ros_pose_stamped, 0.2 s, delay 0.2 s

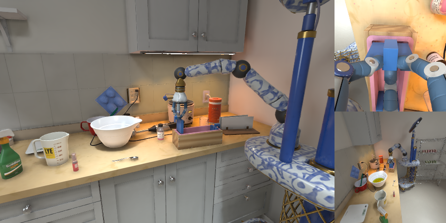R 398 465 190, 1 3 -100, 82 -57 -1, 10, tips 0 -16 146, 13 9 146, -6 4 145. Base. Camera -538 938 497, 89 -38 -25, -39 -92 -1
pose: {position: {x: 0.3985, y: 0.4648, z: 0.1899}, orientation: {x: -0.886, y: -0.464, z: -0.010, w: 0.010}}
gripper: {position: 0.0100}
thumb: {thumb_x: 0.0000, thumb_y: -0.0162, thumb_z: 0.1456}
index: {index_x: 0.0130, index_y: 0.0087, index_z: 0.1459}
middle: {middle_x: -0.0059, middle_y: 0.0040, middle_z: 0.1452}
base: {forward: 0.0000, left: 0.0000, turn_left: 0.000}

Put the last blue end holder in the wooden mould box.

pose: {position: {x: 0.3987, y: 0.4657, z: 0.1616}, orientation: {x: -0.885, y: -0.464, z: -0.010, w: 0.010}}
gripper: {position: 0.0000}
thumb: {thumb_x: -0.0010, thumb_y: -0.0013, thumb_z: 0.1377}
index: {index_x: -0.0049, index_y: -0.0053, index_z: 0.1331}
middle: {middle_x: 0.0081, middle_y: -0.0032, middle_z: 0.1361}
base: {forward: 0.0001, left: 0.0000, turn_left: 0.000}
